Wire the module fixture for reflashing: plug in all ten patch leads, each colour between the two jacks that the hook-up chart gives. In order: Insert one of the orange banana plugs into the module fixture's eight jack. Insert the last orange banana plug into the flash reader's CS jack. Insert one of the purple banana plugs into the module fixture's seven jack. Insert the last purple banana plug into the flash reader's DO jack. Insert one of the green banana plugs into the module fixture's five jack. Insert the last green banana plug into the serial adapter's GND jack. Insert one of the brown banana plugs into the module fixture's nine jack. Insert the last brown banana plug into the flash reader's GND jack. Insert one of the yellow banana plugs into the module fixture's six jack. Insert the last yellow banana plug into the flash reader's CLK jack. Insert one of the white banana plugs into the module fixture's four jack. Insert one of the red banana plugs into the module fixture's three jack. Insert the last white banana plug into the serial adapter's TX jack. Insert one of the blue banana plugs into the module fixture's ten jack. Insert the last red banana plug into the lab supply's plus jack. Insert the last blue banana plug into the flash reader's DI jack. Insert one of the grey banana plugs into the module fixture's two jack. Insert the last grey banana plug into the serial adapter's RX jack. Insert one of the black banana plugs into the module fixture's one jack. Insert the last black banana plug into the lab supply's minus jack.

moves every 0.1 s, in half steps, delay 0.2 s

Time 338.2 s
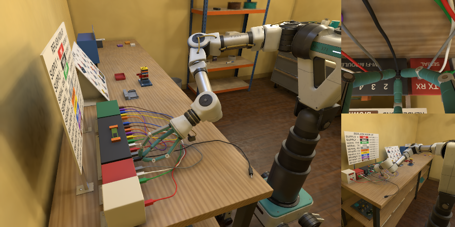C532 R473630387422556473502458409008t500489699i509506699m491505699e531560492

Rt500504500i496498500m504498500
Rt500501500i499499499m501499499
Rt500504498i494496497m506496497
Rt500506497i491494496m509495496
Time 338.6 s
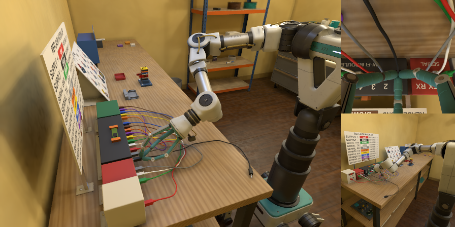C532 R473630387422556473502458409001t500492699i506504700m495503700e531560492

Rt500506498i492495497
hold
R499498498t500497502i501501501m501500501
R494496496t500501500i497499499m502499499
R490494494t500507498i490494496m510495496
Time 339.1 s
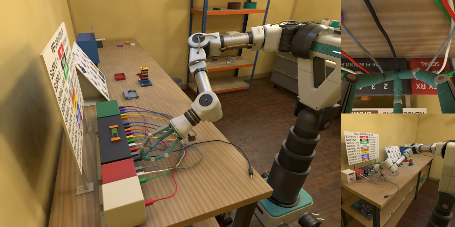C532 R473630387422556473502458409000t500494699i505503699m496502699e531560492

R488492493t500507497i490495496m509495496
R483490493
R481490493
R480492494
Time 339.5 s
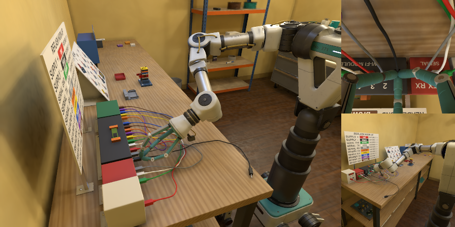C532 R472630386422557473502458409000t500493699i506502699m497502699e531560492

R479492492
R479494492
hold
hold
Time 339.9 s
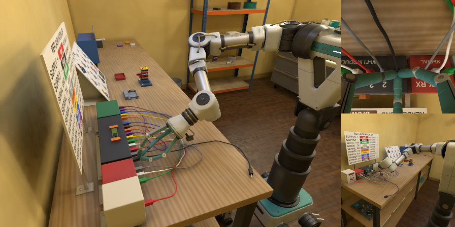C532 R471629386423557473502459409000t500492699i507501699m497501699e531560492

hold
R492496497t500508498
R500496500t500504499i494500498m503499498
R504496503t500498500i501504500m495504500
R508494503t500493501i506507501m489507501e500496504
